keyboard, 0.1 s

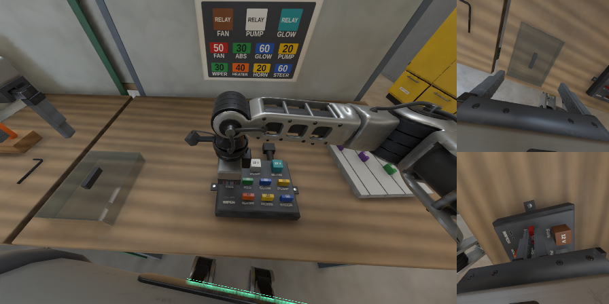R 4 362 210, 0 100 0, 5 0 100, 8. L -370 194 214, 0 100 0, 99 0 10, 110. Base. Head 9 50. Camera 418, 0 76 65, 100 0 0

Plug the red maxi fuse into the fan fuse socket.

R> z21
